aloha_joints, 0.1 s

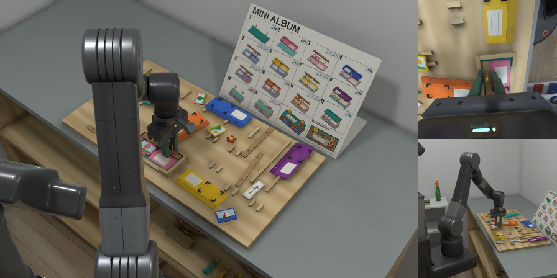R joints -21 36 97 1 48 -50, 493 101 45, -2 0 -100, -95 33 2, 22. Torso joints 415. Camera -380 -340 1145, 63 24 -74, 35 -94 0
[-0.372, 0.631, 1.690, 0.011, 0.834, -0.874, 0.20, 0.415]

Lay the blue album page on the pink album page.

[-0.372, 0.608, 1.682, 0.010, 0.865, -0.873, 0.20, 0.415]
